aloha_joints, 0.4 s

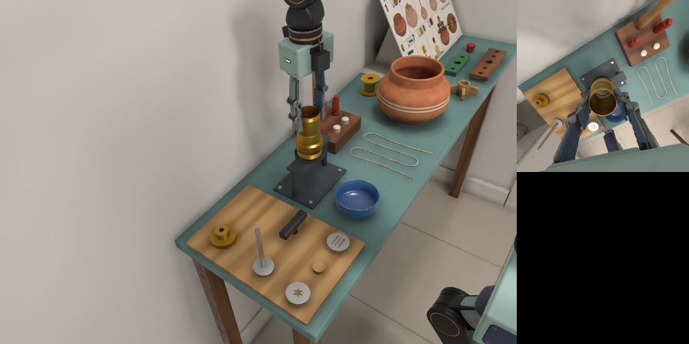R joints 34 33 37 90 -21 65 -158, 550 -68 201, 0 0 -100, -23 -97 0, 52. Torso joints 292. Base. Camera 123 541 724, 52 -52 -67, -77 -63 -11
[0.588, 0.576, 0.651, 1.570, -0.374, 1.128, -2.757, 0.38, 0.292, 0.000, 0.000, 0.000]

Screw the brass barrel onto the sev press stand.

[0.588, 0.581, 0.647, 1.583, -0.379, 1.110, -2.753, 0.33, 0.292, 0.000, 0.000, 0.000]
